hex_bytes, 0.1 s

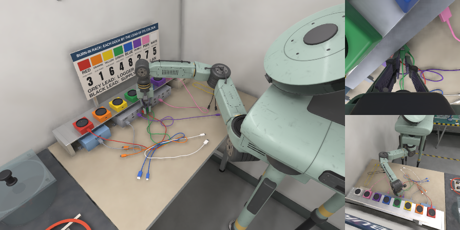R -142 685 806, 0 100 0, 99 0 14, 11. Base. Camera 1582, 0 67 74, 100 1 0

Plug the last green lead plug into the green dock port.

7E58097CD800800800F24800800800
